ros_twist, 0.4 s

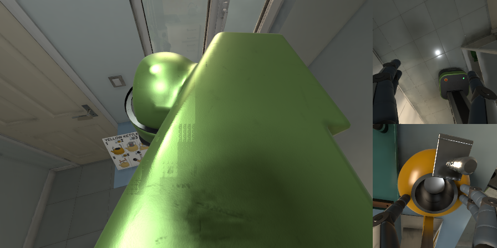R 56 -521 113, 0 2 -100, -56 83 1, 98, tips 0 -58 145, 12 57 146, -12 57 147. L 624 266 207, 10 -2 -99, -18 -98 0, 126, tips 0 75 145, 12 -74 147, -12 -74 147. Base. Head -85 57. Camera 39 -70 1030, 5 -55 -83, -100 -9 0

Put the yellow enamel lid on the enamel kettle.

right_twist: {linear: {x: 0.000, y: -0.003, z: 0.047}, angular: {x: 0.00, y: 0.00, z: 0.00}}
right_gripper: {position: 0.100}
right_thumb: {thumb_x: 0.000, thumb_y: 0.000, thumb_z: 0.000}
right_index: {index_x: 0.000, index_y: 0.000, index_z: 0.000}
right_middle: {middle_x: 0.000, middle_y: 0.000, middle_z: 0.000}
left_twist: {linear: {x: 0.000, y: 0.000, z: 0.000}, angular: {x: 0.00, y: 0.00, z: 0.00}}
left_gripper: {position: 0.126}
left_thumb: {thumb_x: 0.000, thumb_y: 0.000, thumb_z: 0.000}
left_index: {index_x: 0.000, index_y: 0.000, index_z: 0.000}
left_middle: {middle_x: 0.000, middle_y: 0.000, middle_z: 0.000}
cmd_vel: {linear: {x: 0.000, y: 0.000}, angular: {z: 0.000}}
head: {pan: 0.00, tilt: 0.00}
